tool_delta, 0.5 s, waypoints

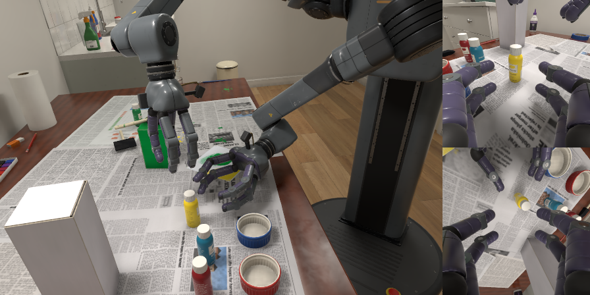R -132 364 604, 4 97 -23, 49 -22 -84, 70, tips 22 -45 176, 22 44 176, -22 45 176, -22 -44 176. L -53 476 617, -73 20 -65, -67 0 75, 75, tips 22 47 176, 22 -47 176, -22 -47 176, -22 47 176. Camera 536, -3 49 87, 100 7 0

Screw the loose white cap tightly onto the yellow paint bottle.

R504488487492499500501i500500499m500500500r500500500 L530499439501500500501t500500500i500500500m500500500r500500500
